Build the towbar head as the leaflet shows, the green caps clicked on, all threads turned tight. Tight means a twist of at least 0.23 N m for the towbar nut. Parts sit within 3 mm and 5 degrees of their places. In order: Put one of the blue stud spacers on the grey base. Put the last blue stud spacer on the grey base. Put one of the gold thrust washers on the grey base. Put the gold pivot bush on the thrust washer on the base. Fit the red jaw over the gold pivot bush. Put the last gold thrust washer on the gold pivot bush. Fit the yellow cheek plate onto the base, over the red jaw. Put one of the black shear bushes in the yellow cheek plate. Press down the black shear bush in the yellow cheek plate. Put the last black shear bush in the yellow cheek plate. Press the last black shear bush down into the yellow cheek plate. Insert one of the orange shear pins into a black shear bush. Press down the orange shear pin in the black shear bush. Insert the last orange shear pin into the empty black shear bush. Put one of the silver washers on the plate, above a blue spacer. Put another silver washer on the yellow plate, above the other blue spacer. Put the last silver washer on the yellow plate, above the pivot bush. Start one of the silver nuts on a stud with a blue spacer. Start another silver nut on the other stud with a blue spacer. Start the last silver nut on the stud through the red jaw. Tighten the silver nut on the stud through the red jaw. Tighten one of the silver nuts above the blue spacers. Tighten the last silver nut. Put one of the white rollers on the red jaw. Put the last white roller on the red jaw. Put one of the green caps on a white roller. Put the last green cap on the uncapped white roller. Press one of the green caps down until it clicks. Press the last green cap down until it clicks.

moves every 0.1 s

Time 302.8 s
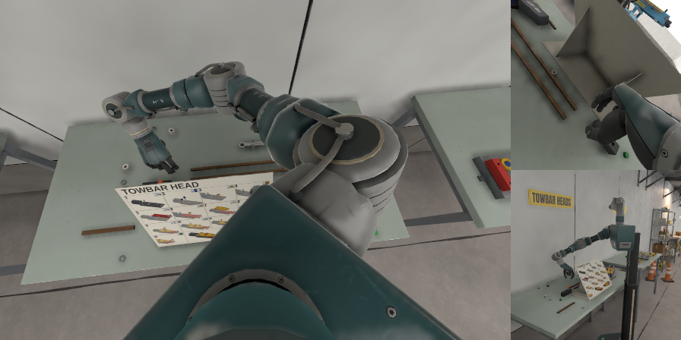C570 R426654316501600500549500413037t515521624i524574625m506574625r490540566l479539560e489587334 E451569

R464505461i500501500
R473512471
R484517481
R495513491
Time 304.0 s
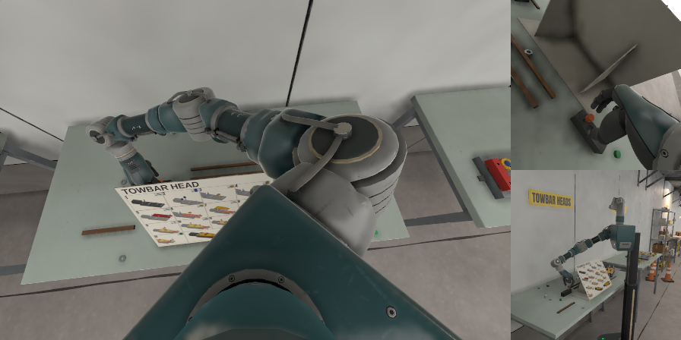C570 R414664304500600500549500413032t515523624i524571625m506570625r490540566l479539560e475590319 E451569

R501508499t500503500i500495500m500495500
R501505498t500503500m500495500
Rt500503500i500495500m500495500
Rt500503500i500495500m500495500
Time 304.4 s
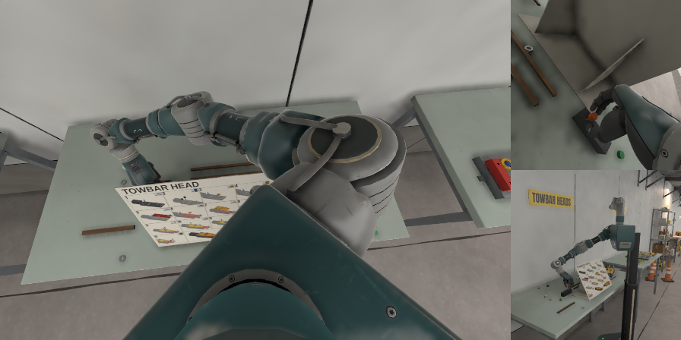C570 R414667304500600500549500413023t515527624i524566625m506564626r490540566l479539560e474591317 E451569

Rt500504500i500495500m500494500
Rt500504500i500495500m500494500
Rt500504500i500495500m500494500
Rt500504500i500495500m500494499
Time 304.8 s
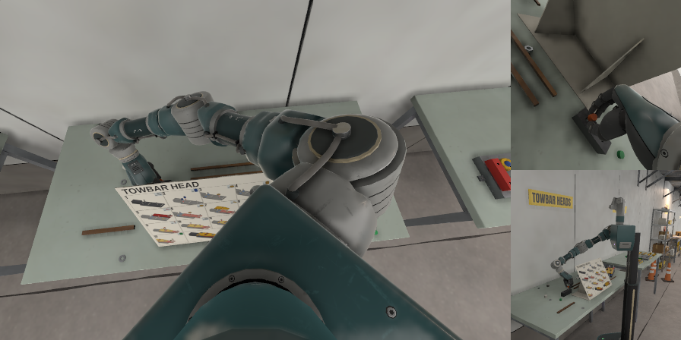C570 R414667304500600500549500413012t515531624i524559625m506558626r490540566l479539560e474591317 E451569

Rt500504500i500495500m500500499
Rt500501500i500499500m500498499
Rt501507498i499496498m500495498r500500499l500500499
R500498499t501513496i498493497m499491497r500500497l501500497
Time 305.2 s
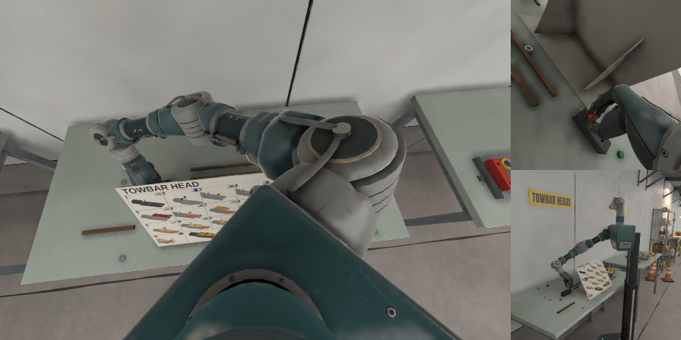C570 R414667304500600500549500413009t515533624i524558626m506557626r490540566l479539560e474591317 E451569

R500494499t501513496
R500480499t501513495m499492496r500500497
R501466500500499500500t501512496r500500497l501500497
R505458505500495500500i499493497
